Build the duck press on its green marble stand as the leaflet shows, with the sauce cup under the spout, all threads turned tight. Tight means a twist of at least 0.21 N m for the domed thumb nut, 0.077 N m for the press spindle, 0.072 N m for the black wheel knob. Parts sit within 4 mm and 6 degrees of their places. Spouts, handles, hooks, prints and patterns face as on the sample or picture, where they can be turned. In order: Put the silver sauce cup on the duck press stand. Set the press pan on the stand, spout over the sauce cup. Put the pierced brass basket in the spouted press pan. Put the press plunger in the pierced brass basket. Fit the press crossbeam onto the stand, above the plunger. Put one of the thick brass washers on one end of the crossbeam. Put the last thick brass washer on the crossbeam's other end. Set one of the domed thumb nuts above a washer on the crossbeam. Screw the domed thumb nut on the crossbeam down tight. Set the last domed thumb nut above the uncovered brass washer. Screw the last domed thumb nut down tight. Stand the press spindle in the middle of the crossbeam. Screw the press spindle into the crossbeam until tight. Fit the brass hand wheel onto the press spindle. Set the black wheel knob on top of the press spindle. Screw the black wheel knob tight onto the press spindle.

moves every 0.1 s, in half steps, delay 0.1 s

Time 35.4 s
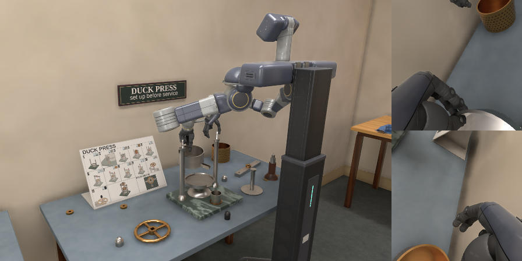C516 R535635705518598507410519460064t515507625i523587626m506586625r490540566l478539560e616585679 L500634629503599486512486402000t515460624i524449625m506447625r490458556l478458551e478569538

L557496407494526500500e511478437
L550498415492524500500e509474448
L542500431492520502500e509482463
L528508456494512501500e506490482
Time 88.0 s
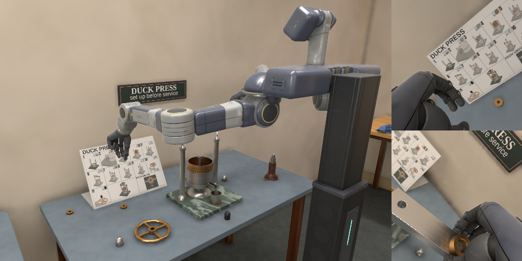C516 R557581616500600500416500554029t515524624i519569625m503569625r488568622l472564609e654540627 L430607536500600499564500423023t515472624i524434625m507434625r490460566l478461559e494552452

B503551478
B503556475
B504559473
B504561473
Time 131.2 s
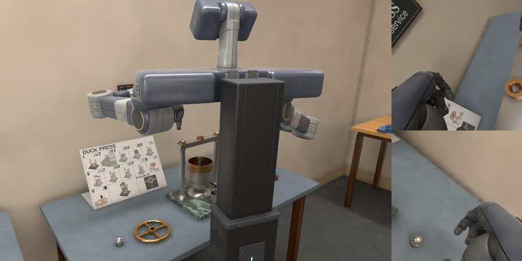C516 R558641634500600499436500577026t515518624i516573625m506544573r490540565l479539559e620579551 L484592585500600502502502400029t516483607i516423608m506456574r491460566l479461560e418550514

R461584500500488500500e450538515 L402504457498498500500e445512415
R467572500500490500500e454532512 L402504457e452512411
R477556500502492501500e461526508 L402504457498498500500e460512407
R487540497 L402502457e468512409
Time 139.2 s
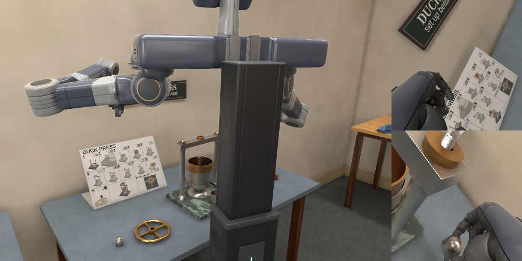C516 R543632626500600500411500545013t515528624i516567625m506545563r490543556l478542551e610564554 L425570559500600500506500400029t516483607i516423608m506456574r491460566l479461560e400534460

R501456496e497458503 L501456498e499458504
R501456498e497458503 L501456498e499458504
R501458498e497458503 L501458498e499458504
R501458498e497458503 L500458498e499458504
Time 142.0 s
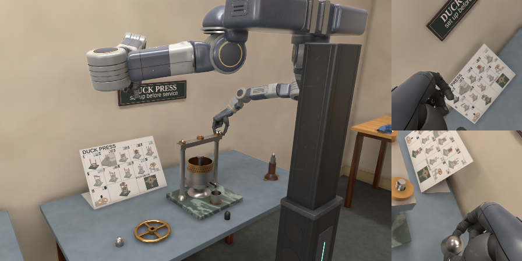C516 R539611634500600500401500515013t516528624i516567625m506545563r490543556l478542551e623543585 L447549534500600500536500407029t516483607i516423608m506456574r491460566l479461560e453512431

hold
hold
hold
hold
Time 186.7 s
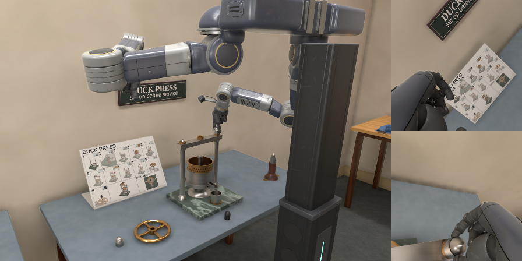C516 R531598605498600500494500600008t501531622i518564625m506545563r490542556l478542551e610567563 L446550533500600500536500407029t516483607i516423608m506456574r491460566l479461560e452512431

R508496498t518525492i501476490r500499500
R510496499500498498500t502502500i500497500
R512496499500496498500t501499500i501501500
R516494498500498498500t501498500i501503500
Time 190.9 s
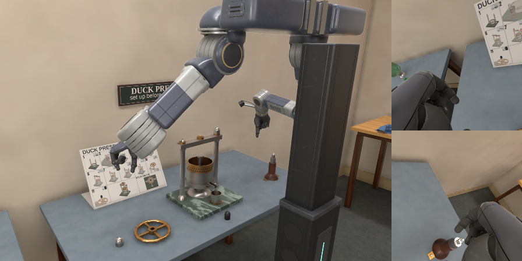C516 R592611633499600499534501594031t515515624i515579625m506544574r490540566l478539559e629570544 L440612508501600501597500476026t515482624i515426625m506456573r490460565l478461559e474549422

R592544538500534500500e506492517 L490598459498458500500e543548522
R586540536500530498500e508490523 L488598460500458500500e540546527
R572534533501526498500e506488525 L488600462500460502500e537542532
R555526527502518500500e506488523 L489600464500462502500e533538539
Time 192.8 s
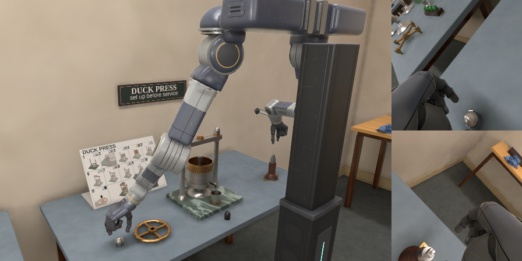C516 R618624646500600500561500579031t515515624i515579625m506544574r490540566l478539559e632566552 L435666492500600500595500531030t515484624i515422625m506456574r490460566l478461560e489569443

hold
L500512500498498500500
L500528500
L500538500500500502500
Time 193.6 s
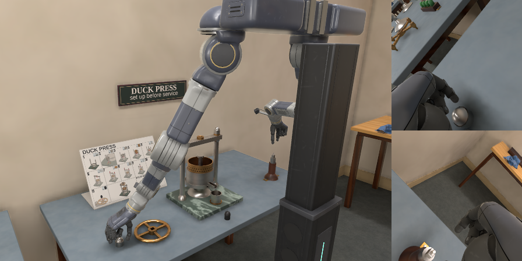C516 R618624646500600500561500579031t515515624i515579625m506544574r490540566l478539559e632566552 L435675493499600500595501531030t515484624i515422625m506456574r490460566l478461560e488570451

hold
hold
L500500498t500495500i500504500
L500502498t500488500i500512500
Lt500488500i500512500
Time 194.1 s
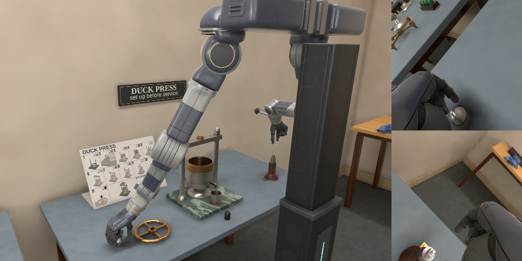C516 R618624646500600500561500579031t515515624i515579625m506544574r490540566l478539559e632566552 L435676493499600500595501531030t515484624i515422625m506456574r490460566l478461560e488570453

Lt500495500i500506500
Lt500495499i500505499m500500499r500500499l501500499
Lt501488496i502513496m500500497r500500497l501500497
Lt502479493i503520493
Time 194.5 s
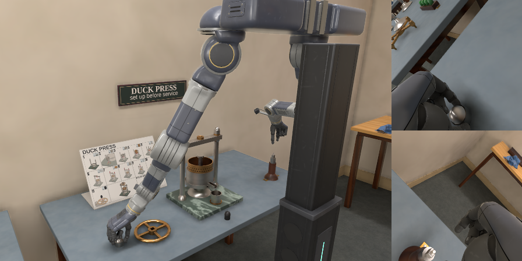C516 R618624646500600500561500579031t515515624i515579625m506544574r490540566l478539559e632566552 L435677493499600500595501532016t515475625i515432626m506456574r490460566l478461560e488570453

Li503520493m500500497r500500497l501500497
Lt502479494i503521493m500500497r500500497l501500497
Lt501479494m500500497
L502494500m500500497r500500497l500500498
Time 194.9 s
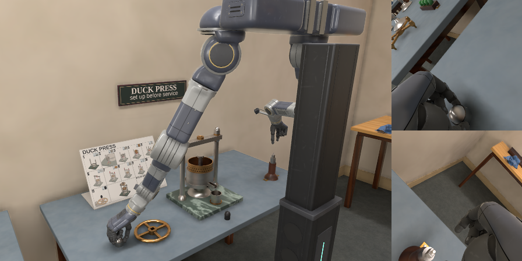C516 R618624646500600500561500579031t515515624i515579625m506544574r490540566l478539559e632566552 L435677493499600500595501531012t516472624i515434625m506456571r490460563l479461556e488570453

L500478500m500500497r500500497l500500498
L502456501500502500500e503496462
L514436515500508500500m500500497r500499498l500499498e506496451
L527422532500514500500e508496452
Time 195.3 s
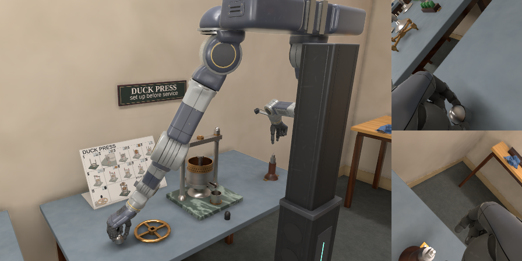C516 R618624646500600500561500579031t515515624i515579625m506544574r490540566l478539559e632566552 L435672493499600500595501531012t515472624i516434625m506456567r490460559l479461553e489569449

L537418546500520500500e507496463
L544420557500526500500m500499498r500499499l500499499e500494475
L547422562500528500500e492492485
L547424562500528500500e486492495
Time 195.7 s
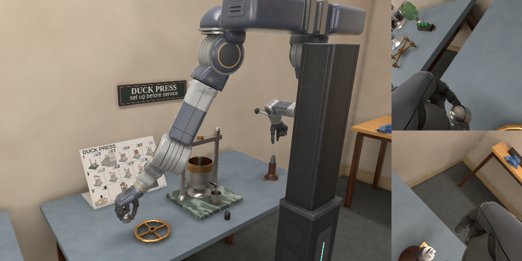C516 R618624646500600500561500579031t515515624i515579625m506544574r490540566l478539559e632566552 L442655503499600500599501516013t515472624i515434625m506456564r490459557l479460552e490568440

L547426562500528500500r499499499l500499499e482492503
L549426562502528500500e482492511
L549424562502528500500e482494517
L547424562500528500500e479496524
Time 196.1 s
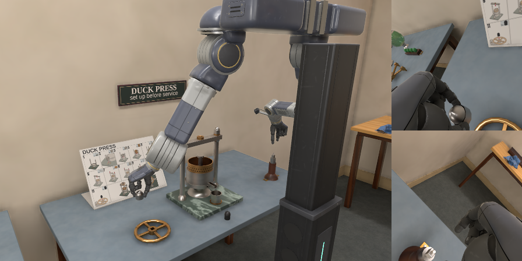C516 R618624646500600500561500579031t515515624i515579625m506544574r490540566l478539559e632566552 L453638518499600500600501495013t515472624i515434625m506455563r490458556l478458551e487567440

L547426562500528500500e479496532
L547426562500526500500e478494537
L546426560500526500500e476492543
L548426560500528498500e475490548
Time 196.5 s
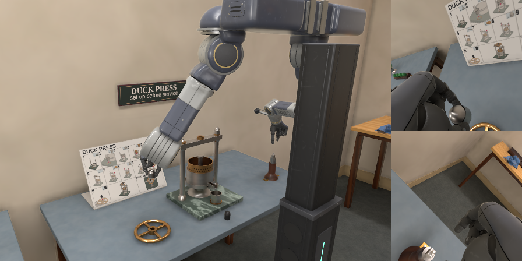C516 R618624646500600500561500579031t515515624i515579625m506544574r490540566l478539559e632566552 L463621532499600500596501474013t515472624i515434625m506455563r490458556l478458551e482566446

L548424560502528500500e473486555
L546424560502528500500e472482561
L546426560500528500500e472476567
L547426562500528500500e473472573
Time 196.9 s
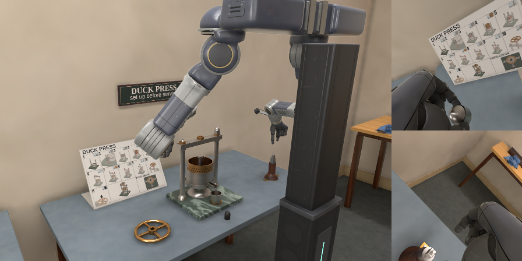C516 R618624646500600500561500579031t515515624i515579625m506544574r490540566l478539559e632567552 L473605546499600500589501454013t515472624i515434625m506455563r490458556l478458551e476563458

L547424562502528500500e476468574
L547426562502528500500e480462575
L549434564500530500500e487460578
L549452564500530500500e495464569
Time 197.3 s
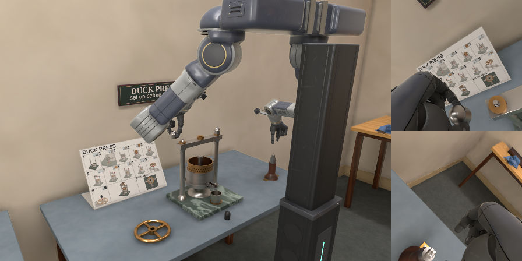C516 R618624646500600500561500579031t515515624i515579625m506544574r490540566l478539559e632567552 L484588561499600500576501436013t515472624i515434625m506455563r490458556l478458551e470555474

L534500543502520500500e505488536
L515544517502508500500e511510501
L504554501
L499538494
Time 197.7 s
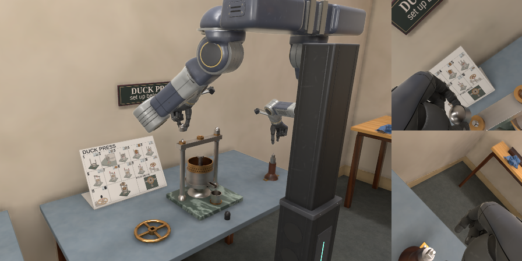C516 R618624647500600500561501579031t515515624i515579625m506544574r490540566l478539559e632567552 L491588572499600500566500424013t515472624i515434625m506455563r490458556l478458551e471552483

L499518494
hold
hold
hold
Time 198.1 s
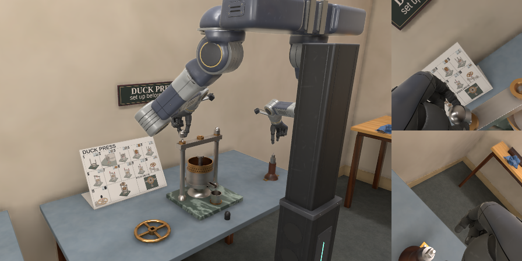C516 R618624646500600500561500579031t515515624i515579625m506544574r490540566l478539559e632566552 L491593571499600500566501425013t515472624i515434625m506455563r490458556l478458551e472554482

L500502494
L499506490499500502500t503479493r500499500
L500508492
L500510494
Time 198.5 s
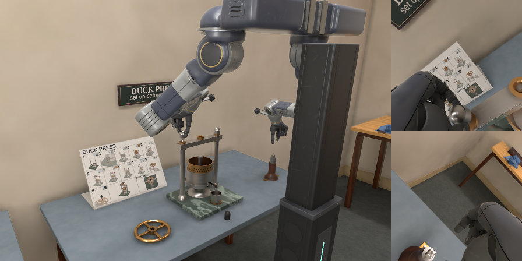C516 R618624646500600500561500579031t515515624i515579625m506544574r490540566l478539559e632566552 L491594571499600500566501425013t515472624i515434625m506455563r490458556l478458551e472554481

L501510496
L499508496
L499508496
L499508496
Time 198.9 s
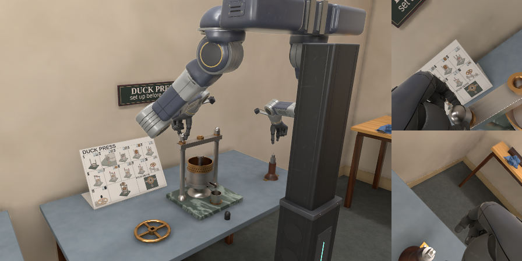C516 R618624646500600500561500579031t515515624i515579625m506544574r490540566l478539559e632566552 L491596570498600499566501425013t516472624i515434625m506455563r490457556l478458551e473555481

L500504498
L500502498
hold
hold
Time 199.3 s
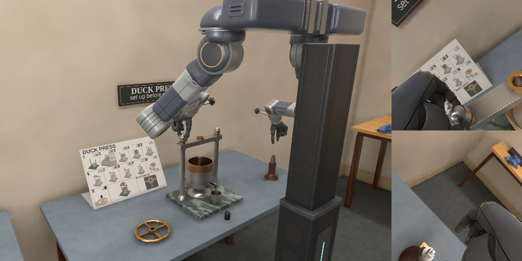C516 R618624646500600500561500579031t515515624i515579625m506544574r490540566l478539559e632566552 L491597570498600499566501425013t516472624i515434625m506455563r490457556l478458551e473556480

L501500498500504498500
L501496498501506498500t501480494i503520494
L501496498501508498500
L501498498501518498500
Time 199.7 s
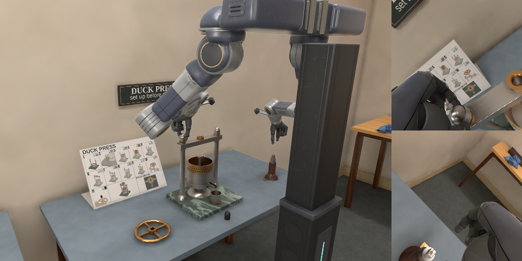C516 R618624646500600500561500579031t515515624i515579625m506544574r490540566l478539559e632566552 L491597570499600500563500423013t516472624i515434625m506455563r490457556l478458551e473556480

L501498498500550500500e468480471
L501498498500582500500
L501498498500592500500
L501500498500590498500e448440484
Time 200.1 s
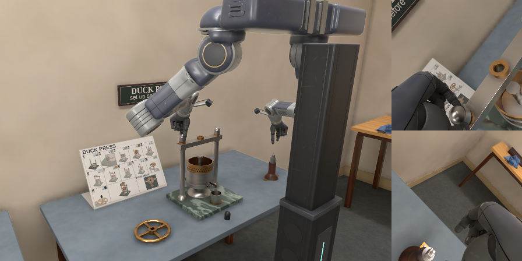C516 R618624646500600500561500579031t515515624i515579625m506544574r490540566l478539559e632566552 L492597570500600499524500403013t515473624i515434625m506455563r490457556l478458551e467552474

L501500498500586498500
L501500498500578500500
L501500498500576500500
L501500498500578498500
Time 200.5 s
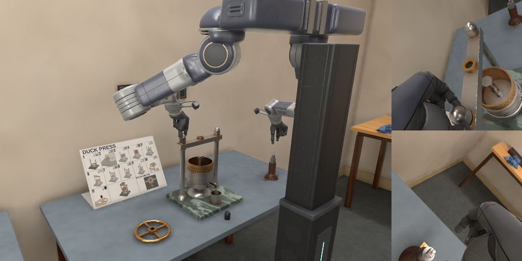C516 R618624646500600500561500579031t515515624i515579625m506544574r490540566l478539559e632566552 L491597570499600499462499408013t516473624i515434625m506455563r490457556l478458551e458540472

L501500498500580498500
L501500498500586500500
L501500498500594500500
L501500498498600499500
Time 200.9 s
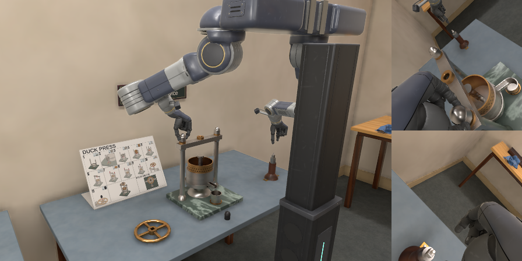C516 R618624646500600500561500579031t515515624i515579625m506544574r490540566l478539559e632566552 L491597570499600500415499448013t517473624i516434625m506455563r490457556l478458551e459537481

L501500498498602499500e547462612
L501500498500592500500
L501498498500574500500
L503498497498550500500t498480494i503519494
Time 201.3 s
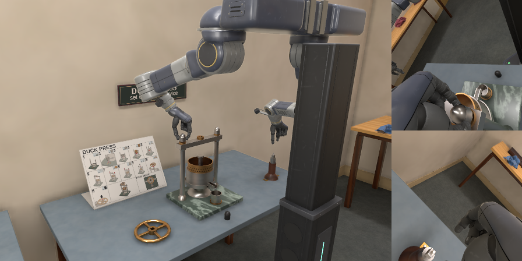C516 R618624646500600500561500579031t515515624i515579625m506544574r490540566l478539559e632566552 L491597570500600501401500516013t518473624i516434625m506455563r490457556l478458551e468531502

L503498497498522500500
hold
hold
L501498496500500500500
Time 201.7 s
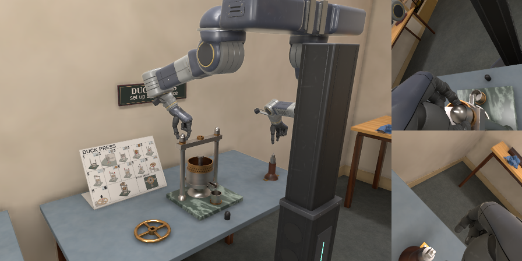C516 R618624646500600500561500579031t515515624i515579625m506544574r490540566l478539559e632567552 L491597571500600501405500531013t518473624i517434625m506455563r490457556l478458551e473529509

hold
hold
L501498498
L501500498t498488497i500512497
L503500497499498502500t500498500i500502500
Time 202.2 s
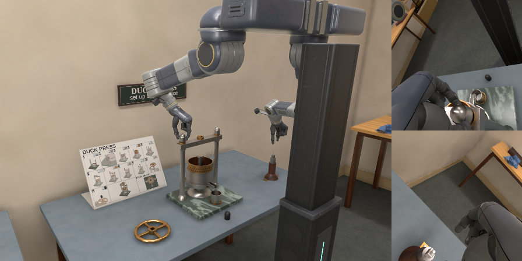C516 R618624646500600500561500579031t515515624i515579625m506544574r490540566l478539559e632567552 L491597571501600501405500531013t517472624i517433625m506455563r490457556l478458551e473529509

L503500497499494502500t500501500i500499500
L503500497498490500500t500502500i501498500
L503502495498474500500t499503500i500497500
L500502494500438500500t499505500i500495500m500500502r500501501l500501501
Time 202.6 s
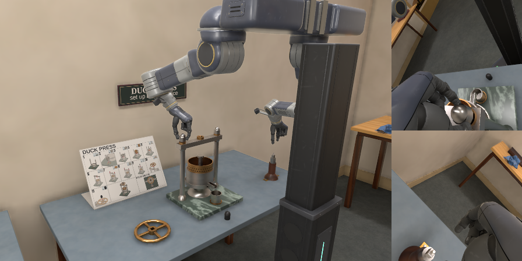C516 R618624646500600500561500579031t515515624i515579625m506544574r490540566l478539559e632566552 L491597571500600500404500526016t518475624i517431626m506455563r490457556l478458551e472530508

L500500492500408500500t498505500i499496500m500501506r500502504e442534403
L500498492500396500500r500501503l501502505e448530396
L500498494502398500500t499501500m500500506r500501507l501501504e463526404
L501498496502406500500t499500500i499500500m500500506l501502504
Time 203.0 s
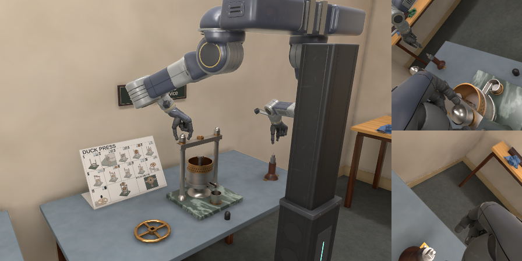C516 R618624647500600500561500579031t515515624i515579625m506544574r490540566l478539559e632567552 L491597571499600499403499476023t516479625i516427626m506456567r490459559l478459552e462536489

L503498497500412500500l500501505
L504500499500416500500r500500502e502528450
L504500499501418498500r500500502l501500502e524556457
L501498498502416500500
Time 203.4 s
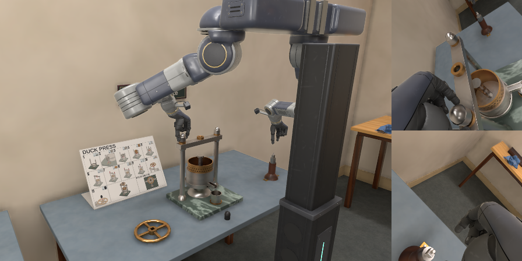C516 R618624646500600500561500579031t515515624i515579625m506544574r490540566l478539559e632566552 L491597570499600499449499414023t515480625i515427626m506456574r490459565l478461559e459541474

L499498496500414500500l501500500
L500498498500412500500
L500498500500404502500m500500501
L500500498500398502500
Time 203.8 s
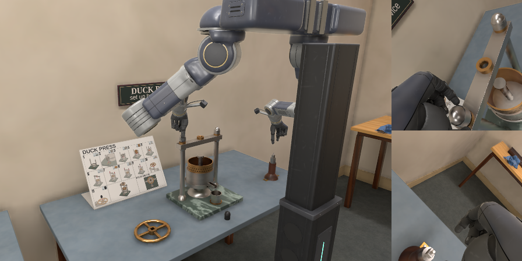C516 R618624646500600500561500579031t515515624i515579625m506544574r490540566l478539559e632566552 L492597570500600500502500400023t515480625i515427626m506456574r490460566l479461559e467552471

L500502498500394500500e557530562
L497502497498394500500
L497502497499394502500e552498590
L499502496499396502500
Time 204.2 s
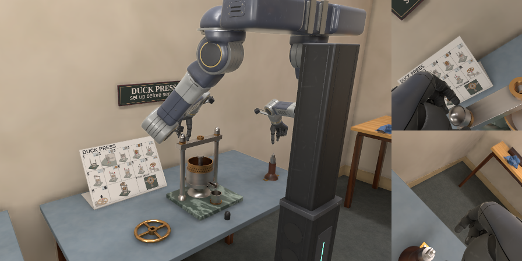C516 R618624646500600500561500579031t515515624i515579625m506544574r490540566l478539559e632566552 L492597571501600501578500437023t515480625i515427626m506456574r490460566l479461559e479560482

L501500496498412500500
L502500493498434500500
L500498494498462500500
hold
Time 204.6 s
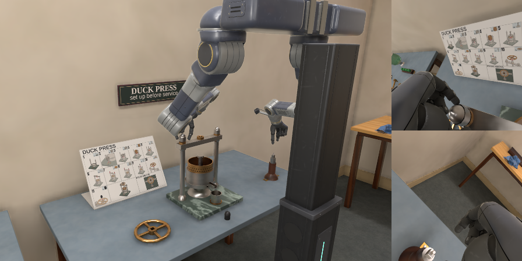C516 R618624647500600500561500579031t515515624i515579625m506544574r490540566l478539559e632567552 L492597571500600501600500499023t515480625i515427626m506456574r490460566l479461559e489558498

hold
hold
hold
hold
